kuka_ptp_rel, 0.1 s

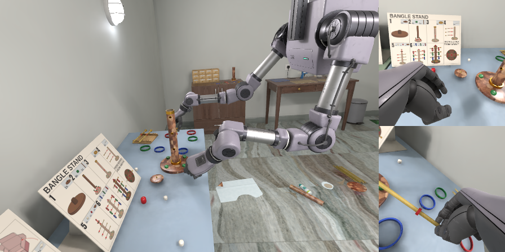R joints 33 5 55 8 -52 -6, 660 -318 878, 0 0 -100, 100 3 0, 3, tips 15 39 124, 21 56 125, 5 56 125, -12 43 55, -28 40 51. L joints 6 2 97 26 -62 21, 534 186 906, 6 -59 -81, -98 -18 6, 23, tips 15 -28 124, 22 -66 125, 5 -66 126, -11 -40 66, -27 -38 60. Torso joints 564. Base. Camera 504 920 1380, 6 -93 -36, -100 -3 -7

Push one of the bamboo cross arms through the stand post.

R: PTP_REL {A1 0.05, A2 0.00, A3 -0.07, A4 0.00, A5 0.03, A6 -0.01}
R: GRIP(0.0)
L: PTP_REL {A1 2.20, A2 -0.88, A3 0.52, A4 1.29, A5 -3.27, A6 -1.62}
L: GRIP(22.5)
